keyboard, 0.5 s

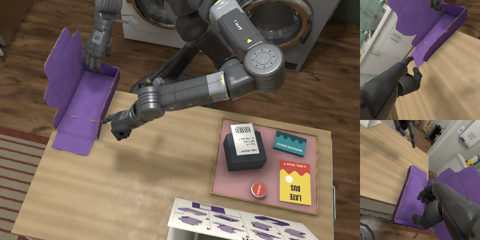R -221 1045 797, 0 100 0, -43 0 -90, 40, tips 15 20 124, 21 74 126, 4 74 125, -12 75 122, -28 77 109. L -104 1023 504, 13 97 -19, 94 -18 -29, 0, tips 31 -83 88, 27 -143 97, 5 -40 64, -10 -37 58, -21 -37 55. Base. Camera 1988, 4 87 48, 100 -5 0

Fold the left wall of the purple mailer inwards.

R> d1 f36 L> d1 f36
